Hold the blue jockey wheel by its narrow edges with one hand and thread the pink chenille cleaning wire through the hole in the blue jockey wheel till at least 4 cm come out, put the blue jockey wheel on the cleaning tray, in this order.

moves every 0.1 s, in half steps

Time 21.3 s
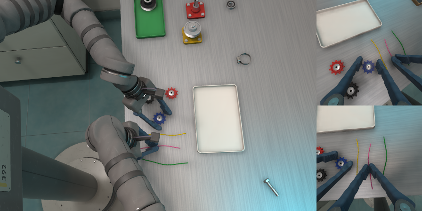C571 R484738300542591506514500401000e491651225 L491736322545585471445500416045e412688407

hold
L500504502500500502493
hold
R502502500
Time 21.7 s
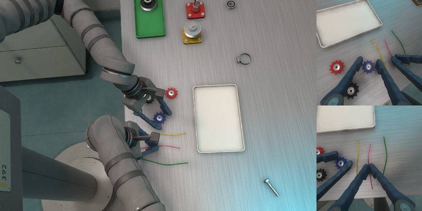C571 R484738300542591506514500401000e491651225 L491736322544585471445500416043e412688407

L500502500
R502498500e502488502 L500498500
R502492500e503478504 L500490500500498500500
R502484500e505468507 L500478500
R502474500500498500500e507456505 L502466502496496501500
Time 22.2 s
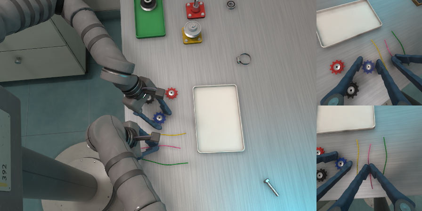C571 R484737300542591506514500401000e491649226 L491736322544585471446500416043e412688407

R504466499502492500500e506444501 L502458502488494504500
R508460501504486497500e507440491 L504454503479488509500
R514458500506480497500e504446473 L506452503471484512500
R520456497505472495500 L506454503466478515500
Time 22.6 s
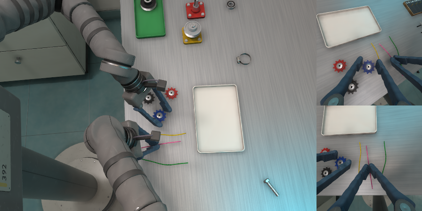C571 R485732300543590509518501402000e492640225 L491730322544584467449493414043e412686409

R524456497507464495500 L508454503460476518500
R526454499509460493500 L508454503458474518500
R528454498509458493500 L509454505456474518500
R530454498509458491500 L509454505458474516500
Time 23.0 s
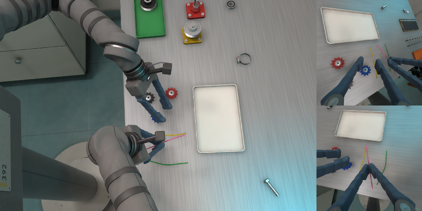C571 R488725300543588520536504407000e492635215 L492722323541580456463470412038e408687410

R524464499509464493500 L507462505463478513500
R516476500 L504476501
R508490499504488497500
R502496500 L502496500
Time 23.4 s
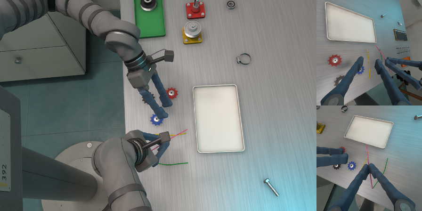C571 R492719300541585532553506415000e491632206 L493717323541573446475452416038e404688411

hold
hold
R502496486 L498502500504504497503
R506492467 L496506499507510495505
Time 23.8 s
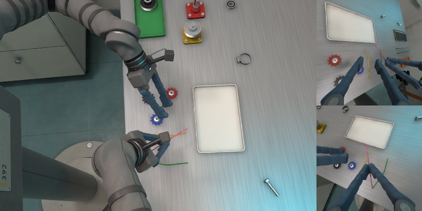C571 R492719299541585532554506416000e491632205 L493717323541573446475452416038e404688411

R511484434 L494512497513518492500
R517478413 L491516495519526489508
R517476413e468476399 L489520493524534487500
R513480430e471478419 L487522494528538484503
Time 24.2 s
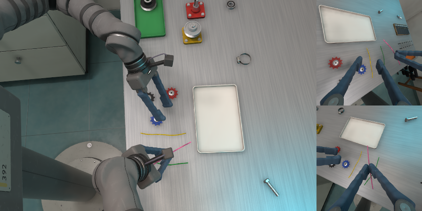C571 R494716288541585532553506416000e487630192 L492719322539576448462461416046e406686411

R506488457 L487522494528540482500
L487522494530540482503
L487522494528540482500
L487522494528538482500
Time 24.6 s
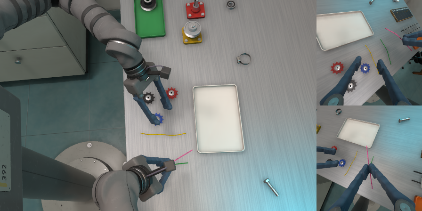C571 R495715282541585532554506416000e485628185 L490722321535580452441479422052e409683412

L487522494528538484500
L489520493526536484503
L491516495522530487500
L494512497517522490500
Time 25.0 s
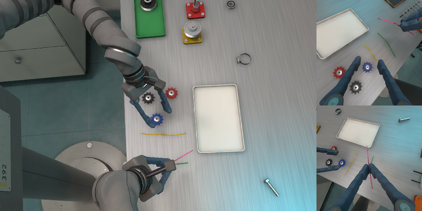C571 R495715282541585532553506416000e485628185 L488725320534584457426495433055e413681412

L496508499
hold
hold
hold
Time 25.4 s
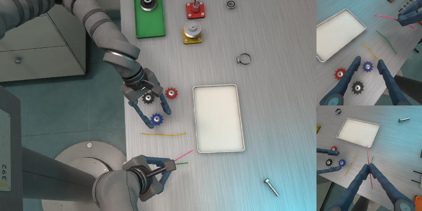C571 R495715282541585532553506416000e485628186 L488726320534585459422500437055e413681412

hold
L500512500
L500526500
L500540500500502500500
L500548502
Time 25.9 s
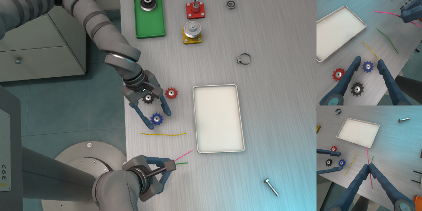C571 R495715282541585532553506416000e485628186 L488730320533585459422500437055e413682411

L500544500
L498538500
L498526500
L500518500
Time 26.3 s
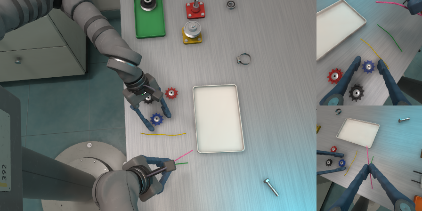C571 R495715282541585532553506416000e485628186 L488736320533585458422500438055e411684410

hold
L500506500
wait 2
L500506500500500500490
L500506500500500500490
L500506500500500500490
hold
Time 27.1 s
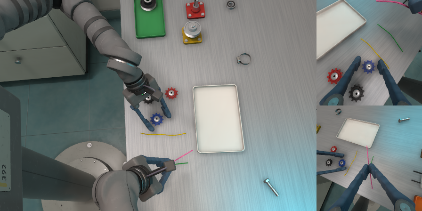C571 R495715282541585532553506416000e485628186 L487736320533584458422500438050e411684410

hold
L500506500500500502494
hold
L500506500
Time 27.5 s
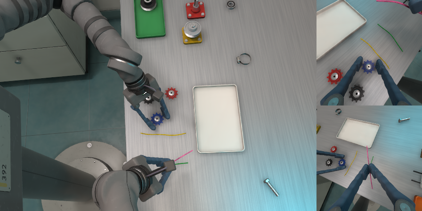C571 R495715282541585532553506416000e485628185 L488737320533585458422500438043e411684410

L500504500
R502500502500498500500 L500500500500500500495
R504500501500496500500 L500492500
R504498503502494500500 L500482500500498500500
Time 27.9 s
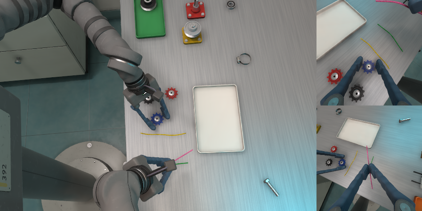C571 R495715282541585532554506416000e485628185 L488736320533585458422500438043e411684410

R505498505502490498500 L500470500496496503500
R507496507504488497500 L502462502493492505500
R507496509504484497500 L504458501485488510500
R509494509505482495500 L506456503478482513500
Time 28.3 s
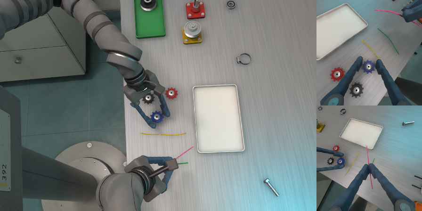C571 R496714284539584537560507420000e484628183 L488730321532584456425494434043e411683411

R512494511505478495500 L506458503472478518500
R514494512505476495500 L509458505468474518500
R514494514505474495500 L509458505466472521500
R514492514505474495500 L511458505464472521500
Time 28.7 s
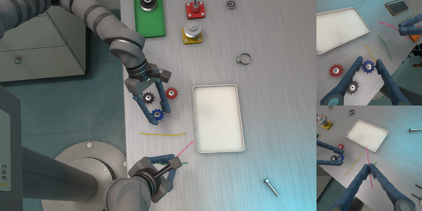C571 R498713285537582543569507428000e482629180 L489725321531580448434478428043e409683412

R514492512505474495500e490492483 L511458505464472521500
R514492512507474495500e492490485 L511460505464472521500
R514492514507474495500e492490487 L511458505464472521500
R514492514507476495500 L511460505464470521500
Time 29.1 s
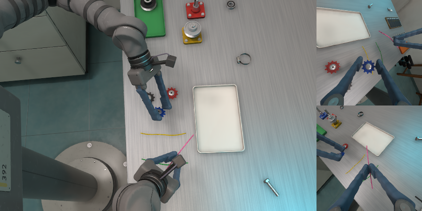C571 R500712288532580552580507440000e481627178 L491717322531571437452454425043e405684413

R514492514505474495500 L511462507464470521500
R514492512505474495500 L511468507464470521500
R514492512505474495500 L511474507464472521500
R514492512505476495500 L513478506462472521500
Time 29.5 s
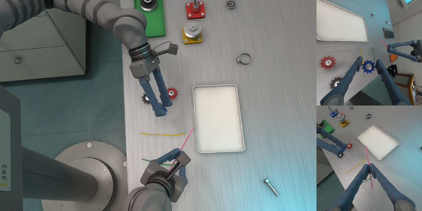C571 R503711290526577558587506452000e480626176 L493712323534562429470436430043e401686413

R512494515505474495500 L513482504462472521500
R512494515505474495500 L513484506465470523500
R512494515505474495500 L511486507465470523500
R514492512507474495500e502478512 L511486507464470521500
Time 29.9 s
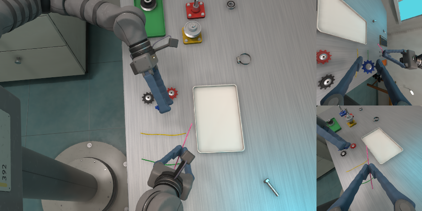C571 R504710292520575563593505465000e480623177 L494710324539552424490420441043e397690411

R514492512507474495500e503484510 L511486507464470521500
R514492512505474495500e503494506 L513486506464472521500
R514492512505476495500e503506504 L513486506464472521500
R514492514505476495500e501524496 L513486506464472521500
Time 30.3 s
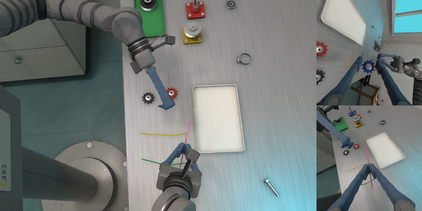C571 R507709294512573568598504478000e481621179 L496707325545541421508410457043e392695408

R514492512505476495500e501538492 L511486509464470521500
R514494512505476495500e501544490 L513486508464470521500
R512494511505476495500e501542492 L513486508465470523500
R510494511505478495500 L511486509465470523500
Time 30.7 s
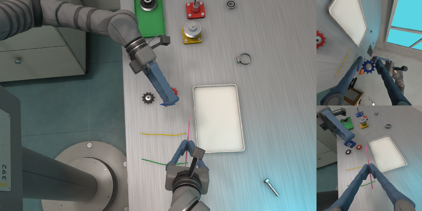C571 R509708296505570571600502491000e481627178 L498705326554532422524406478043e386700405

R507494509506482497500 L511486507466472521500
R505496507506486497500 L511488507470474518500e471532468
R503496506504490497500 L509492505476480513500
R503498504502492498500 L507494505481484511500
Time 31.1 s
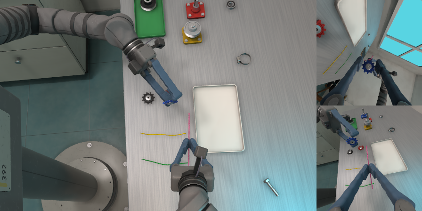C571 R510707297501569573600500498000e481632177 L500703327560526425535406495043e382704400

R502498502 L504496503
hold
L502498500498498502500
hold
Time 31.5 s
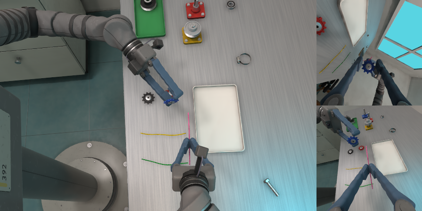C571 R510707297500569573600500500000e481632177 L500703327563524426538407501043e381706398

L500500500
hold
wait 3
L510502497500504500500
L521502493500510500500
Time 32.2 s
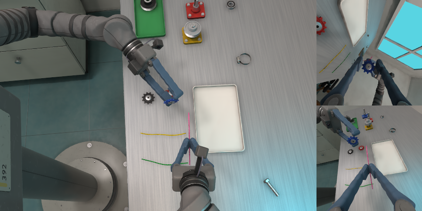C571 R510707297500569573600500500000e481632177 L501703327563525426538407501043e381706398

L541504488500518502500
L556506484500524502500
L560506480502522502500
L551506477502518502500
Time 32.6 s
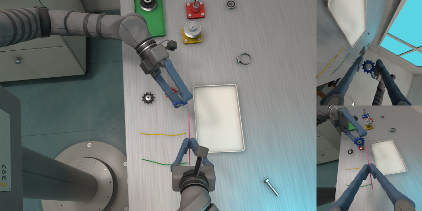C571 R510707297500569573600500500000e481632177 L508704325554525420538408497043e393705398

L535504477
L522504481
L511502488500502500500
hold
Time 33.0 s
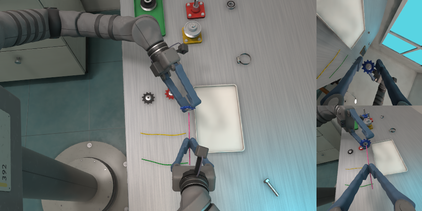C571 R510707297500569573600500500000e481632177 L512705322550526418539408495043e400704396

hold
L500500500
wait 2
R500500502
R501500504
R499500506
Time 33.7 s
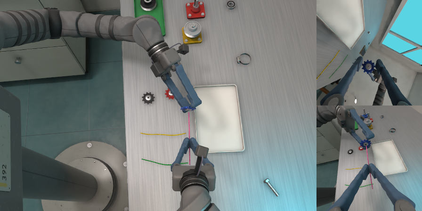C571 R510707297500569573600500500000e481632177 L513705322550526417538408495043e401704396

R499498510
R499498510
R499498510
hold
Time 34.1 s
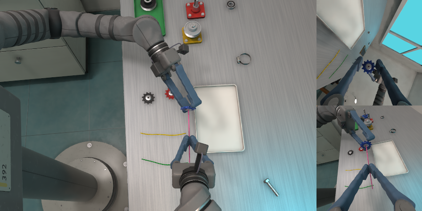C571 R510706299500569573600500500000e482632178 L513705322550526417538408495043e401704396

R501500504
hold
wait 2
R501500504
R499500506
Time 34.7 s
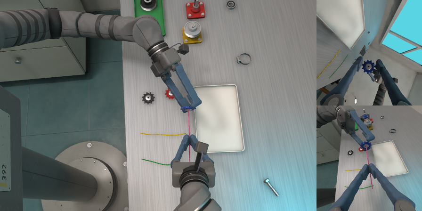C571 R510706299500569573600500500000e482632179 L513705322550526417538408495043e401704396

R500498514
R499498520
R500496528498500500500
R500496532494500499500
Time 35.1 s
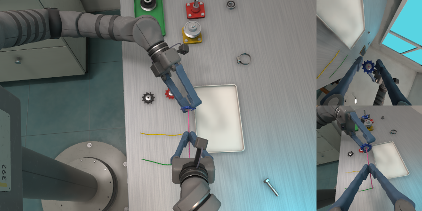C571 R510706302500569573600500500000e483632181 L513705322550526417538408495043e401704396

R501494534492500499500
R501492536488498500500
R501490536486500500500
R501490536486500500500
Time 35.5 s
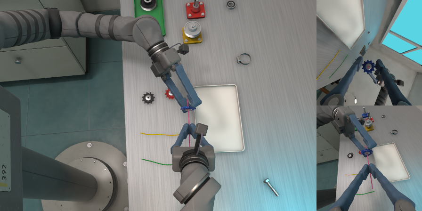C571 R510705307500572569600500501000e486627189 L513705322550526417538408495043e401704396

R499494536488502500500
R499496534
R498498531
R499498522500500500500
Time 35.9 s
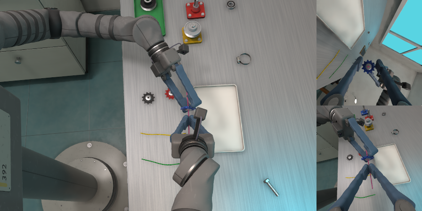C571 R510704313500576565600500500000e488623197 L513705322550526417538408495043e401704396

R500498514502500500500
hold
hold
hold
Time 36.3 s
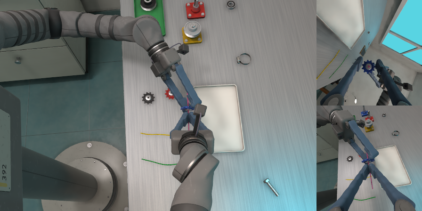C571 R510704315500576565600500500000e488623198 L513705322550526417538408495043e401704396

hold
hold
R500500500500498500524
hold
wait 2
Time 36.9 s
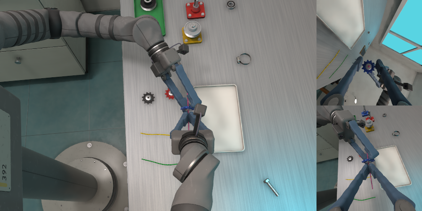C571 R510704315500576565600500501000e489624198 L513705322550526417538408495043e401704396

hold
hold
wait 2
R500498498
R499492496
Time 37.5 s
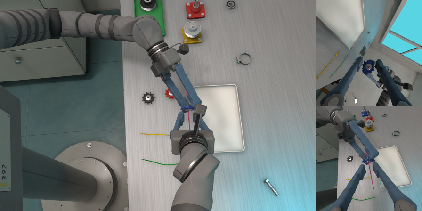C571 R510704315500576565600500501024e489624198 L513705322550526417538408495043e401704396

R499482490500502500503 L502502500500500502500
R497468480498506500500 L504506501501500508500
R493462465492512501512e483442480 L510512503500502516500
R485458446488520504500e475416477 L517518506502502528500
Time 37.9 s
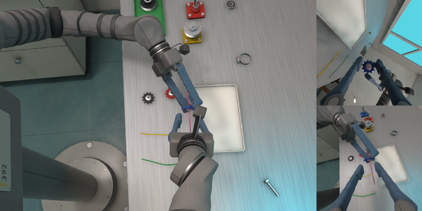C571 R509699311502577564600500497036e487620195 L514706322548528417543410495043e402704396

R479460432482528504511e467398476 L523526507501504538500
R475462419478534505500 L527530506502506546500
R472464415476536505509 L529532506503506550500
R472466415475536505500 L531532508503506552500
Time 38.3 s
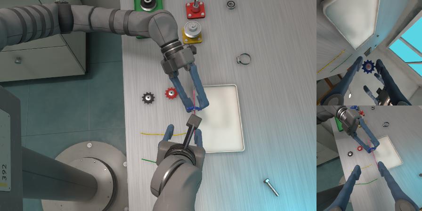C571 R505693299511583555598501479056e482604191 L518710323538539416563423493043e411699397

R476472427478530503504e463434481 L530532510503506552500
R480478444482524502500e472454486 L530532510503506552500
R487488463488516502500 L530532510503506552500
R493492481 L529532508503504552500
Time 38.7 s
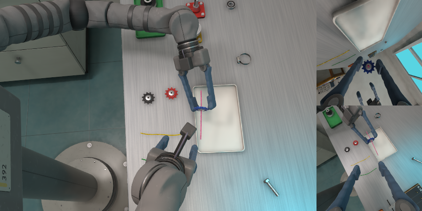C571 R502690290516588545594500467060e476595188 L523716324522548415582444490043e425692396

L529532508505504550500
L529532508505506550500
L529532508503506550500
L529530508503506552500
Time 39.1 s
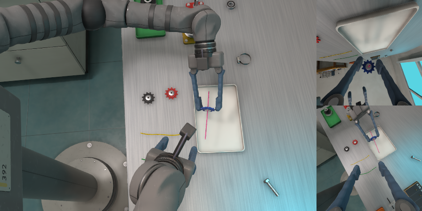C571 R502690290516588544594500466060e476594188 L527721326505553415594469486043e439684390

L527530508504504548500
L525528507506504544500
L523526507509504537500
L519524508516502528500
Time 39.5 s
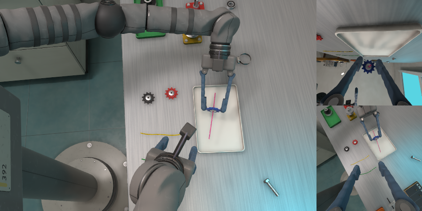C571 R502689290516588544594500466060e476594188 L531726327490554416598492483043e454673376

L513526508527500519500
L507532509537500507500
L505536507544500500500
L503536506548500494500
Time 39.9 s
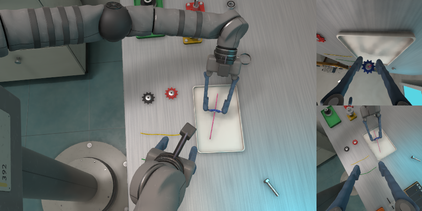C571 R502690290516588544594500466060e476594188 L532730328487569429598500482043e460668370

L503534506547500492500
L501528504539500493500
L501520504529500494500
L500512502
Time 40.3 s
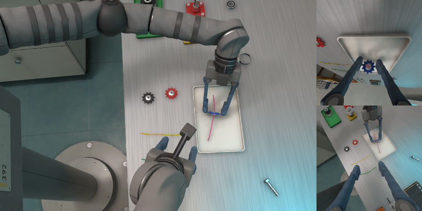C571 R502690290516588544594500466060e476594188 L533735328490583445598500482043e457669375

hold
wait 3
L500500500500500500523
hold
hold
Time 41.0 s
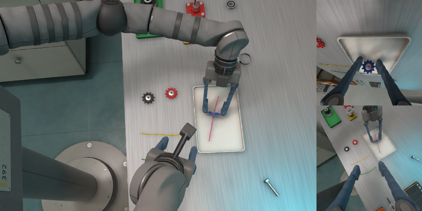C571 R502690290516588544594500466060e476594188 L533735329490584446598500483043e457669375

hold
hold
hold
hold
L500492502
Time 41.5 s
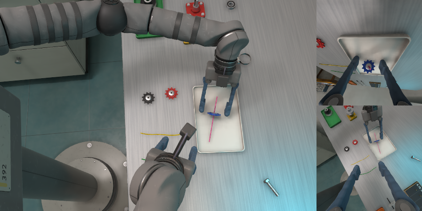C571 R502689290516588544594500466060e476594188 L533735329490584446598500483066e457669375

L500480502
L501460506
L501438510
L504416518
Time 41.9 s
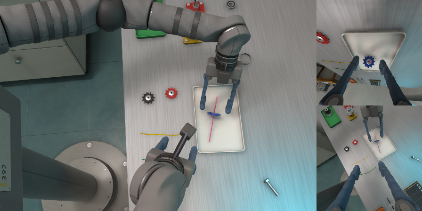C571 R502690290516588544594500466060e476594188 L533729330491584446598500483066e457667377

L503400526
L506392531e504452528
L505390534
L504408530
